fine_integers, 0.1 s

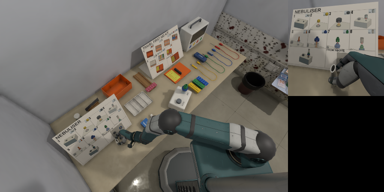R 232 599 841, -32 59 -74, 87 49 0, 10, tips 15 30 124, 15 65 125, 7 44 70. Base. Camera -32 446 1904, 50 -4 -87, -8 -100 1
23195,59884,84135,-12521,-21263,-4806,960,1510,2981,12421,1543,6528,12529,671,4354,6989,0,0,0

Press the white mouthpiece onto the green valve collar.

25015,57290,87157,-13031,-21023,-4982,0,1631,4834,11835,1775,4730,11934,669,4350,6749,-4,0,1
